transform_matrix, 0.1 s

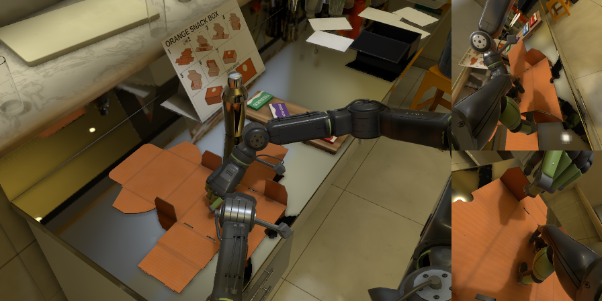R 582 -6 0, 25 1 -97, 3 100 2, 30, tips 15 16 107, 16 78 108, 6 44 74, -10 40 66, -22 39 60. L 469 70 64, 20 0 -98, -34 94 -7, 30, tips 16 -16 107, 16 -77 108, 6 -44 74, -10 -40 66, -22 -39 59. Base. Camera 115 620 911, 43 -60 -67, -82 -58 -1
right matrix: -0.968 0.026 0.251 0.582 0.029 1.000 0.009 -0.006 -0.250 0.016 -0.968 0.000; gripper: 0.030; thumb: 0.015 0.016 0.107; index: 0.016 0.078 0.108; middle: 0.006 0.044 0.074; ring: -0.010 0.040 0.066; little: -0.022 0.039 0.060
left matrix: -0.919 -0.337 0.204 0.469 -0.345 0.939 -0.003 0.070 -0.190 -0.073 -0.979 0.064; gripper: 0.030; thumb: 0.016 -0.016 0.107; index: 0.016 -0.077 0.108; middle: 0.006 -0.044 0.074; ring: -0.010 -0.040 0.066; little: -0.022 -0.039 0.059
base: 0.000 0.000 0.000

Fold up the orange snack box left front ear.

right matrix: -0.970 0.019 0.242 0.580 0.023 1.000 0.012 -0.008 -0.242 0.017 -0.970 -0.021; gripper: 0.032; thumb: 0.014 0.014 0.109; index: 0.016 0.078 0.109; middle: 0.006 0.044 0.075; little: -0.021 0.039 0.060
left matrix: -0.929 -0.313 0.200 0.469 -0.319 0.948 -0.001 0.058 -0.189 -0.065 -0.980 0.054; gripper: 0.029; thumb: 0.016 -0.015 0.106; ring: -0.010 -0.040 0.065; little: -0.021 -0.039 0.059
